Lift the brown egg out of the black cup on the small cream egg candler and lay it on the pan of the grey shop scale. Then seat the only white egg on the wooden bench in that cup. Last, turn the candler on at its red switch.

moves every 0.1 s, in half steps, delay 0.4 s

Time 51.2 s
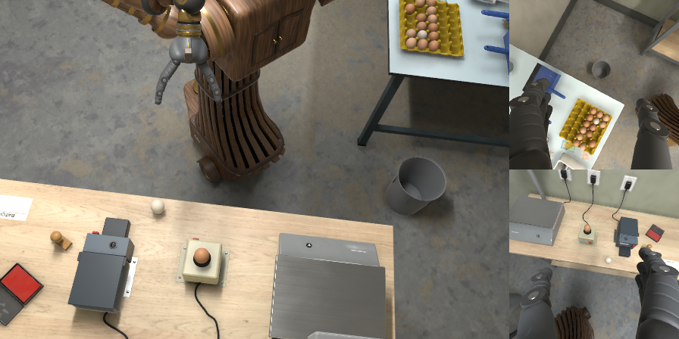C565 R464748419498573432401488489126t500425645i523574647m500574647r477574647e390726495 L710772555520590461405508469126t500576645i523426647m500426647r477426647e632759615

hold
R500496500 L500496500
R500486500e500488500 L500486500e500488500
R498474500e498476496 L498474500e502478500
R498462500e500464500 L500462500e500460500
R500454500e506452510 L500452500e494440502
R500450502e506450512 L500448500e494436500
R500452502e504454506 L500452502e496446500
R500456500e502458502 L500456500e500456500
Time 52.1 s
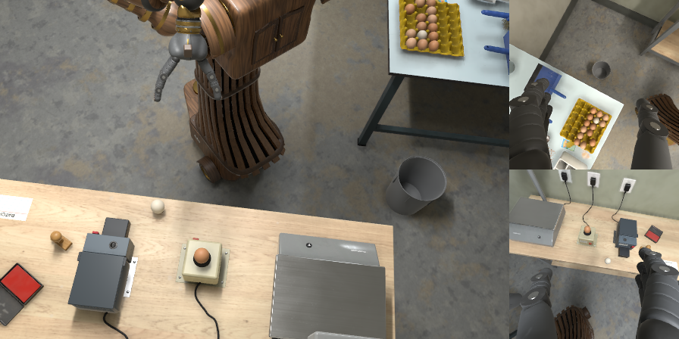C565 R464744419498573432401488490126t500425645i523574647m500574647r477574647e390723496 L710768555520590461405508469126t500576645i523426647m500426647r477426647e632756615

R500458500e500458500 L500458500e500458500
R500460500e500458500 L500458500e500458500
R500462500e498462496 L500462500e502464500
R500462500e498462496 L500460500e502464500
R500458500e500458500 L500456500e500458500
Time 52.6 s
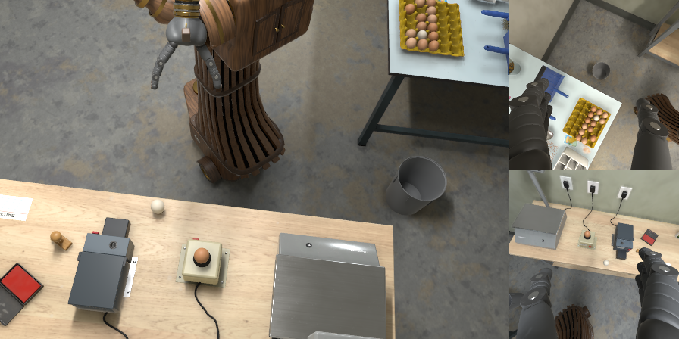C565 R464731419498573432401488490126t500425645i523574647m500574647r477574647e391711498 L710755555520590461405508469126t500576645i523426647m500426647r477426647e631741615

R500458500e500458500 L500458500e500460500
R500460500e500460498 L500460500e500462500
R500460500e500460500 L500460500e500460500
R500460500e498462498 L500460500e500462500
R498462500e496464494 L500462500e504470500
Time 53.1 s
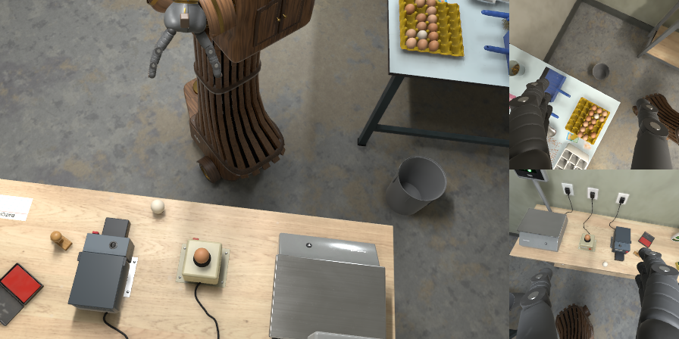C565 R464721419498573432401488490126t500425645i523574647m500574647r477574647e391699498 L710745555520590461405508469126t500576645i523426647m500426647r477426647e631730615

R498470502e490470484 L500470500e508488498
R500482500e494482488 L500482500e508498498
hold
hold
hold
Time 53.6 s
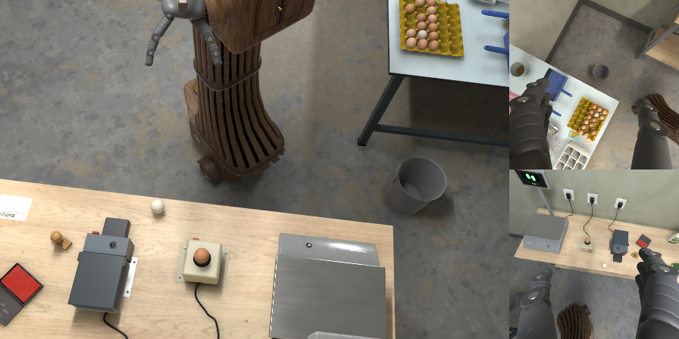C565 R464709419498573432401488490126t500425645i523574647m500574647r477574647e391688497 L710733555520590461405508469126t500576645i523426647m500426647r477426647e631719615

hold
hold
R506506488502504496500t500506500i500494500m500494500r500494500
R518514470506508490500t500512500i500488500m500488500r500488500
R534528446512512484500i500489500m500489500r500489500
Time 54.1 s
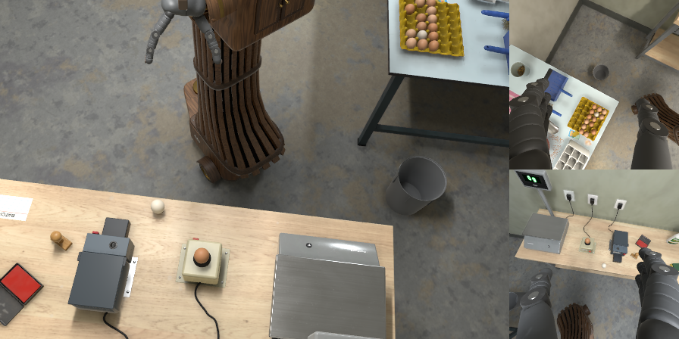C565 R464708419498573432401488489126t500425645i523574647m500574647r477574647e390686495 L710732555520590461405508469126t500576645i523426647m500426647r477426647e632719615

R544540428516516480500t500509499i500490499m500490499r500490499
R548552420518520476500t500507499i500489499m500489499r500489499
R548556422518520474500t500506500i500489500m500489500r500489500
R542560430518520474500t500506500i500488500m500488500r500488500
R536560436516520474500t500507500i500487500m500487500r500487500 L494496504
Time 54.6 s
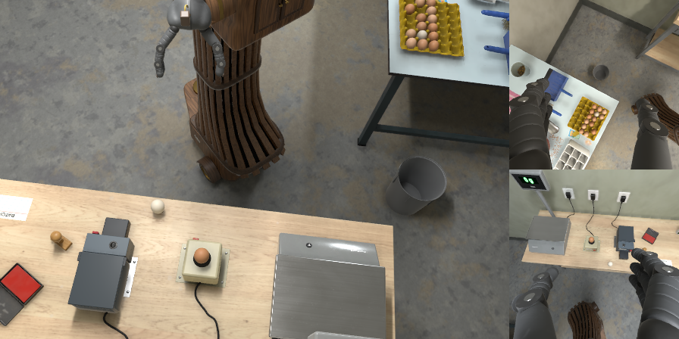C565 R469712411500578437400497496109t500435645i523562647m500562647r477562647e392683488 L710732555520590461405508469126t500576645i523426647m500426647r477426647e632719615

R535566434516520472500t500508500i500495500m500495500r500495500 L496498498
R533570430518522472500t500509500i500495500m500495500r500495500
R530572430518522474500t500510500i500497500m500497500r500497500 L500498496
R528574432516520474500t500510500
R526576436516520474500t500507500i500495500m500495500r500495500
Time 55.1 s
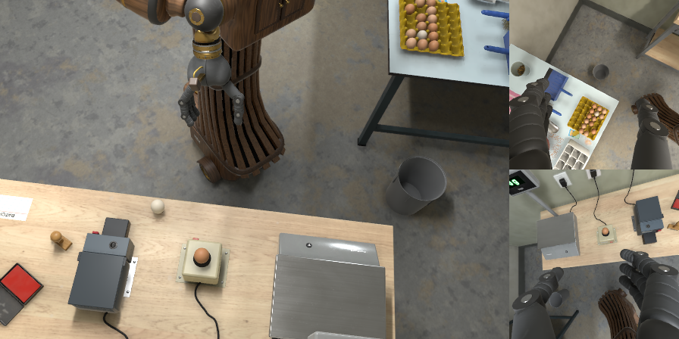C565 R482729391509587451403519517083t500444645i523545647m500545647r477545647e401680463 L710732556520590461405508469126t500576645i523426647m500426647r477426647e632720615

R522576440516520474500t500501499i500499500m500499500r500499500
R516578442514522474500t500502499
R510580442514522472500t500510499i500496500m500496500r500496500
R504580444512522472500t500502500i500501500m500501500r500501500 L498498504
R500580448512522472500i500501500m500501500r500501500
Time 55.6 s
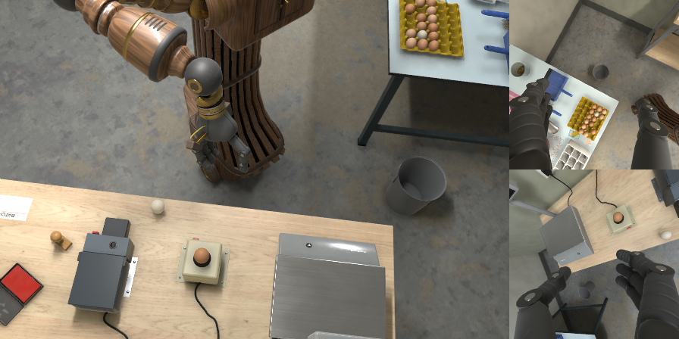C565 R490750373522590463416537540068t500455645i523540647m500540647r477540647e406687445 L710732555520590461405508469126t500576645i523426647m500426647r477426647e632718615

R498578450510522472500
R494576452510522472500
R490574456508524472500 L500500500
R488572458506524472500
R488566464504524470500 L498498500
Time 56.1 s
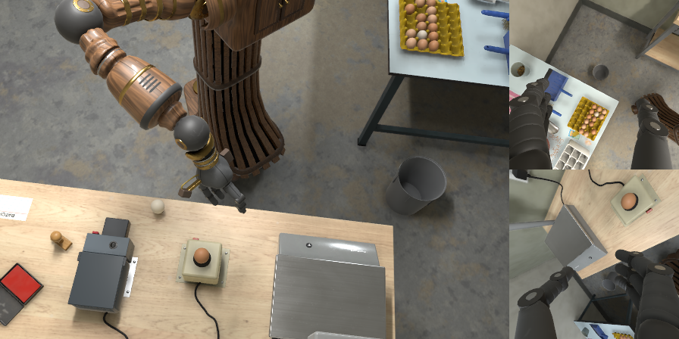C565 R492770359537588469436548560063t500459645i523540647m500540647r477540647e408699433 L710732555520590461405508469126t500576645i523426647m500426647r477426647e632719615

R486560468504524470500
R488552476502524472500
R490544480500524474500
R494538486502526472500
R494532490502526472500
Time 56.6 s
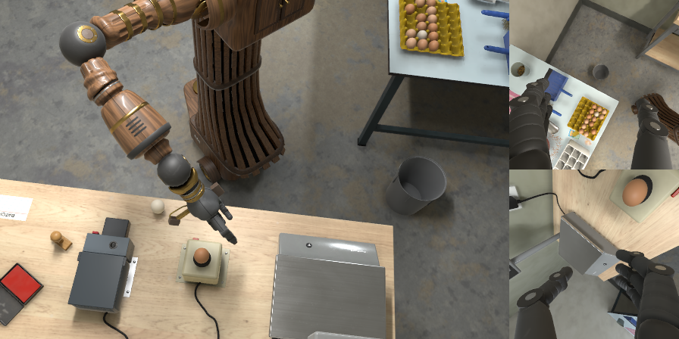C565 R490792346554576465469557576066t500457645i523541647m500541647r477541647e408712428 L710732555520590461405508469126t500576645i523426647m500426647r477426647e632719615

R496528496502526474500
R498522500502528474500
R498518502502526476500
R498514502504526478500
R496510504504526478500e488526510
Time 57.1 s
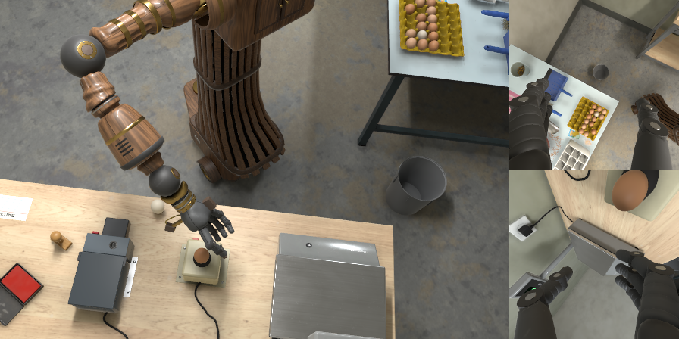C565 R487802342562564453499559580066t500457645i523541647m500541647r477541647e405722427 L710732555520590461405508469126t500576645i523426647m500426647r477426647e632719615

R496510506506528478500e482534516
R494508506506530480500e482538518
R490506506506530480500e484538518
R490506508506530478500e484540520
R490504508506532478500
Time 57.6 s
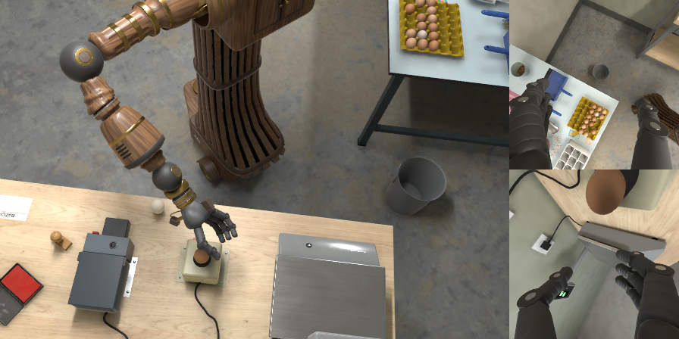C565 R486807342560550438536552577066t500457645i523541647m500541647r477541647e402730429 L710732555520590461405508469126t500576645i523426647m500426647r477426647e632719615

R488504508508532480500
R486504508508530482500
R482506508508530482500
R482506508508532480500
R482506510508532482500
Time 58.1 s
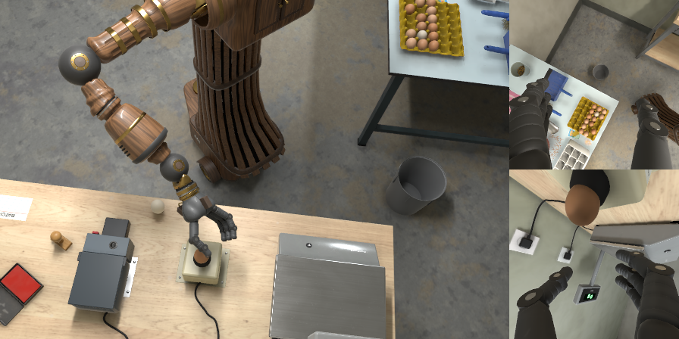C565 R484809343549544425566537565066t500457645i523541647m500541647r477541647e397740434 L710732555520590461405508469126t500576645i523426647m500426647r477426647e632719615

R482506512510532482500
R482508512510532484500
R482510512510532484500
R484512516512532484500
R484512516512532484500
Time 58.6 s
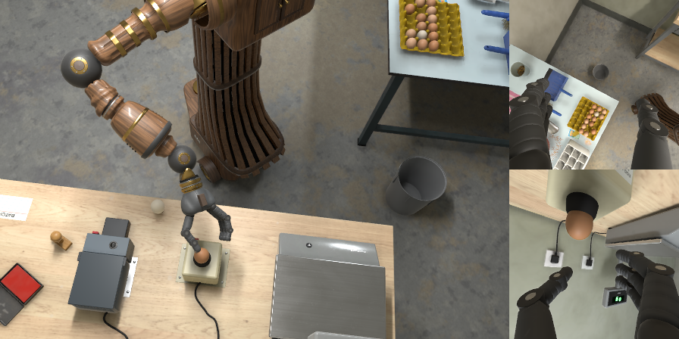C565 R479810345533543416587519545066t500457645i523541647m500541647r477541647e395749438 L710732555520590461405508469126t500576645i523426647m500426647r477426647e632719615

R486512518512532484500
R488514520512530484500
R490512516510524488500
R496508512508516492500
R498504508506510496500
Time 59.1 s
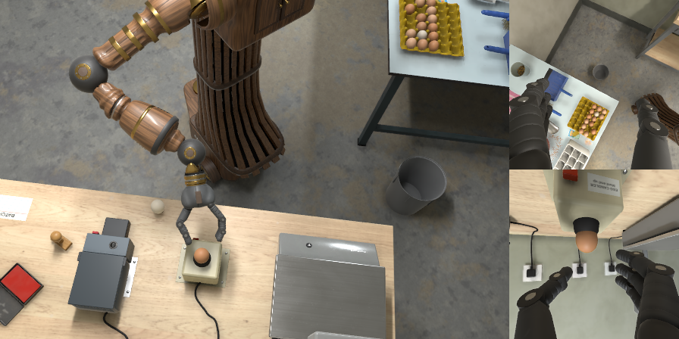C565 R474814349514549414599502517066t500457645i523541647m500541647r477541647e395763444 L710732555520590461405508469126t500576645i523426647m500426647r477426647e632719615

hold
R500500500
hold
Rt500502500i500498500m500498500r500498500
R498504494i500499500m500499500r500499500
